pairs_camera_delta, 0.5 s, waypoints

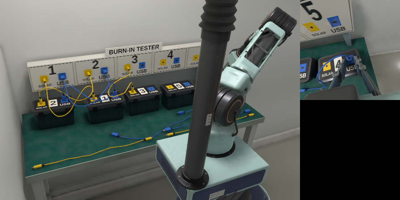R 397 -140 1520, -29 45 85, 88 -22 42, 30. Camera 795, 4 -85 -52

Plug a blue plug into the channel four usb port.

position x=+12 y=+25 z=-103 rotation rx=-0.1 ry=-0.4 rz=-0.2
